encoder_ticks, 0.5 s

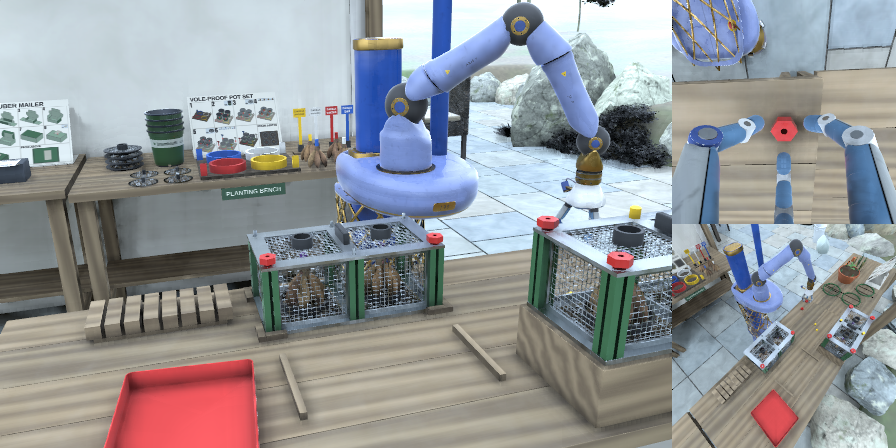R joints -50 49 5 104 -9 28 4, 330 367 34, 0 -1 -100, 54 84 -1, 52, tips 0 -34 147, 29 17 147, -29 17 146. Torso joints 582. Base. Camera 1537 -595 584, -91 24 -33, 27 96 -3
1482,2606,2107,3228,1946,2371,2093,52,0,-34,147,29,17,147,-29,17,146,582,0,0,2048

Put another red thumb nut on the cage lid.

1477,2632,2102,3222,1943,2348,2097,49,0,-31,147,27,16,147,-27,16,146,582,0,0,2048
